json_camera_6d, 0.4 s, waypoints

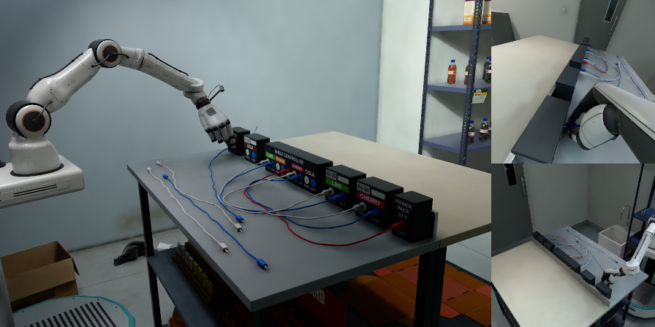R -62 -84 1869, 37 83 42, 37 29 -88, 0, tips 15 58 174, 22 85 179, 10 64 90, -14 61 80, -31 59 72. Base. Camera 492, -4 -96 -28
{"arm": {"position": [-0.062, -0.084, 1.869], "rotation": [0.851, -0.486, 0.198, 0.370, 0.287, -0.884], "gripper": 0.000, "thumb": [0.015, 0.058, 0.174], "index": [0.022, 0.085, 0.179], "middle": [0.010, 0.064, 0.090], "ring": [-0.014, 0.061, 0.080], "little": [-0.031, 0.059, 0.072]}, "base": [0.000, 0.000, 0.000]}

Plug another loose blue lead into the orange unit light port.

{"arm": {"position": [-0.062, -0.083, 1.869], "rotation": [0.845, -0.495, 0.203, 0.380, 0.289, -0.879], "gripper": 0.000, "thumb": [0.016, 0.060, 0.173], "index": [0.022, 0.083, 0.178], "middle": [0.009, 0.064, 0.090], "ring": [-0.014, 0.061, 0.079], "little": [-0.031, 0.059, 0.072]}, "base": [0.000, 0.000, 0.000]}
